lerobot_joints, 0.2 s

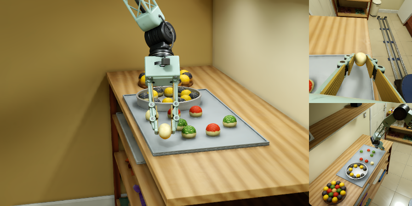R joints 3 59 91 -54 49 139, 847 -249 83, -10 -61 -79, -99 15 0, 42. Torso joints 274. Base. Camera 521 -1830 630, 18 94 -28, 98 -19 -2
{"j1.pos": 2.9, "j2.pos": 59.1, "j3.pos": 91.4, "j4.pos": -54.0, "j5.pos": 49.2, "j6.pos": 139.5, "grip.pos": 24, "t1.pos": 273.7, "forward.pos": 0.0, "left.pos": 0.0, "turn_left.pos": 0.0}

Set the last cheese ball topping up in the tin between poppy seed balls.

{"j1.pos": 6.0, "j2.pos": 57.2, "j3.pos": 90.7, "j4.pos": -43.2, "j5.pos": 44.4, "j6.pos": 130.6, "grip.pos": 23, "t1.pos": 273.7, "forward.pos": 0.0, "left.pos": -0.1, "turn_left.pos": 0.0}
